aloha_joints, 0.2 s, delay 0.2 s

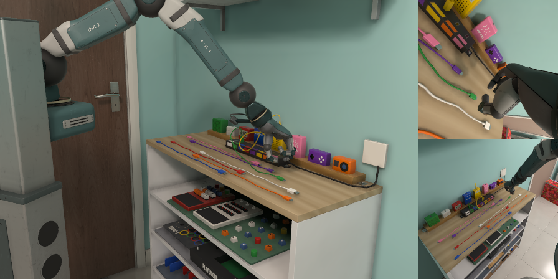R joints 64 53 89 -1 -28, 349 -599 52, -21 -22 -95, 74 -67 -1, 9, tips 18 30 107, 18 64 108, 7 43 74. Torso joints 712. Base. Camera -671 -816 376, 89 39 -24, 41 -91 1
[1.118, 0.922, 1.548, -0.026, -0.486, 0.09, 0.018, 0.030, 0.107, 0.018, 0.064, 0.108, 0.007, 0.043, 0.074, 0.712, 0.000, 0.000, 0.000]

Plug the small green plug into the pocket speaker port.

[1.124, 0.942, 1.531, -0.039, -0.495, 0.09, 0.018, 0.030, 0.107, 0.018, 0.064, 0.108, 0.007, 0.044, 0.074, 0.712, 0.000, 0.000, 0.000]
